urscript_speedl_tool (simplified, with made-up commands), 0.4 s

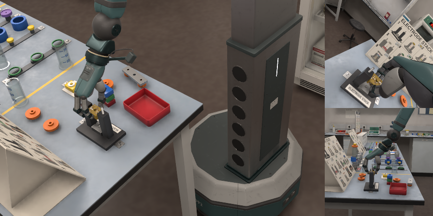R -277 872 922, 0 100 0, -66 0 -75, 25, tips 16 27 124, 21 67 125, 4 67 125. Base. Camera 1826, -7 69 72, 99 10 0

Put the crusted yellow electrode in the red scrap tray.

speedl(in_tool([0.004, -0.016, -0.114, -0.01, 0.00, 0.00]), a=5)
rq_move(228)
set_thumb([0.000, 0.000, 0.000])
set_index([0.000, 0.000, 0.000])
set_middle([0.000, 0.000, 0.000])
set_base([0.000, 0.000, 0.000])
